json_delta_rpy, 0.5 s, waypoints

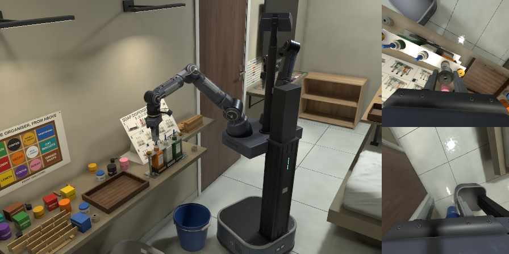R 402 -439 197, 0 0 -100, -100 -4 0, 55. L 116 702 216, 0 0 -100, -66 75 0, 37. Base. Camera -1305 1409 982, 76 -50 -41, -56 -83 -2

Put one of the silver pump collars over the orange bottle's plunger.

{"right": {"position": {"x": -0.2, "y": 0.3, "z": 0.2}, "rotation": {"roll": 0.0, "pitch": 0.1, "yaw": 0.3}}, "left": {"position": {"x": -0.3, "y": -0.3, "z": -13.4}, "rotation": {"roll": 0.1, "pitch": 0.0, "yaw": -0.2}, "grip": 0.00}, "base": {"forward": 0.0, "left": -0.2, "turn_left": 0.0}}
